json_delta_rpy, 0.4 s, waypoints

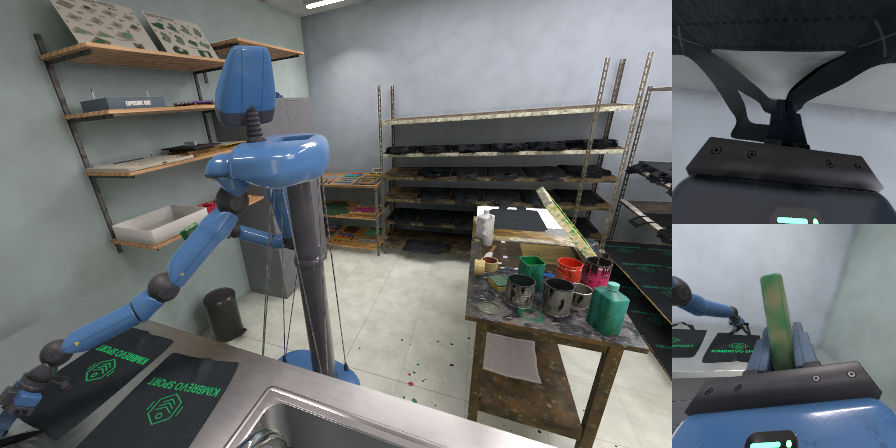R 436 -60 396, 55 79 25, 71 -61 36, 26. L 639 729 175, 45 64 -62, -82 57 0, 2. Base. Camera -378 1215 909, 9 -93 -36, -99 -7 -9

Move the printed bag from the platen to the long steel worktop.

{"right": {"position": {"x": -0.5, "y": -0.5, "z": 0.6}, "rotation": {"roll": 0.0, "pitch": -0.1, "yaw": 0.0}, "grip": 0.00}, "left": {"position": {"x": 0.4, "y": -0.2, "z": 1.6}, "rotation": {"roll": 0.1, "pitch": 0.1, "yaw": -0.3}, "grip": 0.01}, "base": {"forward": -0.2, "left": -0.1, "turn_left": 0.0}}
